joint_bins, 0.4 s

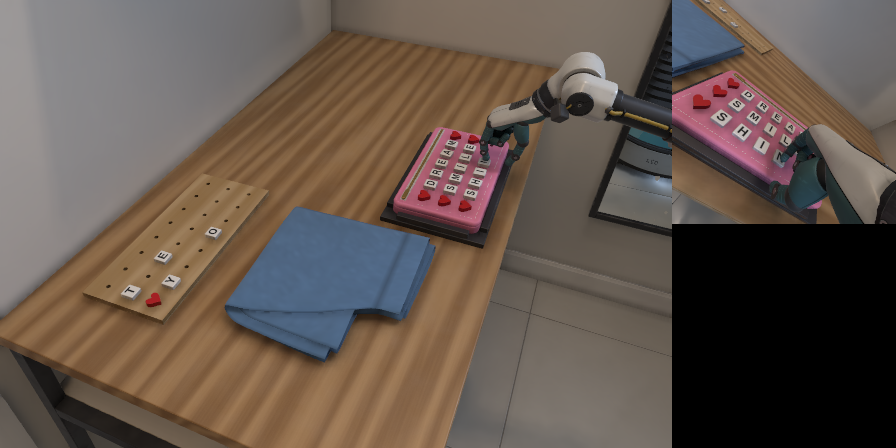R joints 20 67 84 63 -63 5, 497 -610 66, 3 0 -100, 98 -18 3, 18, tips 15 24 124, 15 70 126, 6 43 74, -10 40 66, -21 39 59. Torso joints 259. Base. Camera 596 404 710, 18 -74 -65, -97 -24 0

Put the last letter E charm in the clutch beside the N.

184 85 117 67 83 137 49 128 128 128 128 126 127 128 128 129 128 128 128 128 128 128 128 128 128 128
